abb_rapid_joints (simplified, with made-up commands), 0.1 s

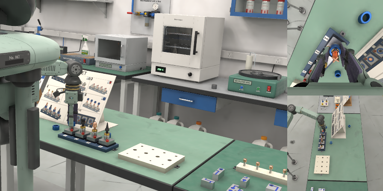R joints -60 111 90 99 70 86 -151, 728 72 75, 0 0 -100, 93 37 0, 30. Torso joints 606. Base. Camera -709 -738 584, 93 31 -22, 33 -94 7
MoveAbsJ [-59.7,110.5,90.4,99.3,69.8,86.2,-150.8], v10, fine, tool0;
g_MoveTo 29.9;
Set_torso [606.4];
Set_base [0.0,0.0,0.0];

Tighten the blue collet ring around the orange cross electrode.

MoveAbsJ [-59.6,107.7,87.9,99.2,72.1,89.0,-127.6], v150, fine, tool0;
g_MoveTo 21.0;
Set_torso [605.6];
Set_base [-0.1,-0.2,0.0];
